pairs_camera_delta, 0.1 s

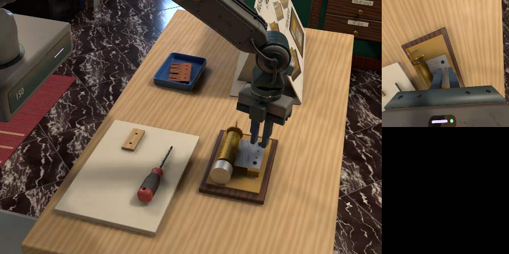R 154 29 1381, -5 81 58, 87 32 -38, 15. Base. Camera 898, 4 -81 -58

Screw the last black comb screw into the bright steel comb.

position x=+1 y=-3 z=+4 rotation rx=+1.1 ry=-23.1 rz=-16.6 | base forward=+0 left=+0 turn_left=+0.0
